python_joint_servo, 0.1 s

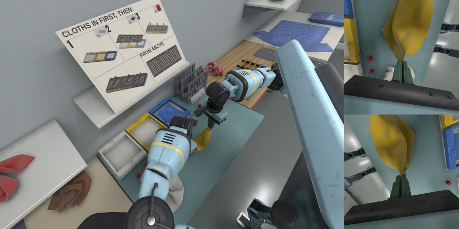R joints 119 28 -88 98 96 -92 -11, 494 -97 193, 0 4 -100, 99 -15 0, 2. L joints 131 24 -108 95 106 -76 -29, 505 87 167, -1 -3 -100, -100 10 0, 2. Torso joints 432. Base. Camera 279 320 821, 50 -42 -76, -72 -69 -9
right.servo_j([2.080, 0.493, -1.529, 1.713, 1.675, -1.608, -0.199])
right.gripper.move(0.002)
left.servo_j([2.290, 0.416, -1.890, 1.655, 1.856, -1.334, -0.507])
left.gripper.move(0.002)
torso.move(0.432)
base.move(0.000, 0.000, 0.000)

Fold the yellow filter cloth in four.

right.servo_j([2.095, 0.517, -1.499, 1.739, 1.708, -1.628, -0.226])
right.gripper.move(0.000)
left.servo_j([2.324, 0.435, -1.855, 1.681, 1.894, -1.371, -0.471])
left.gripper.move(0.001)
